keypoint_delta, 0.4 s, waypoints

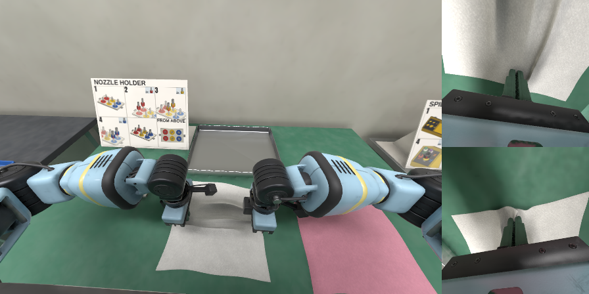R 103 464 171, 0 100 -1, -8 -1 -100, 2. L -108 464 189, 0 100 1, -8 1 -100, 3. Base. Head 3 43. Camera 478, 0 68 73, 100 0 0

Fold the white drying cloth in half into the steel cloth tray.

R501497501500500495500500504 L498499502500500504500500495 B500500500
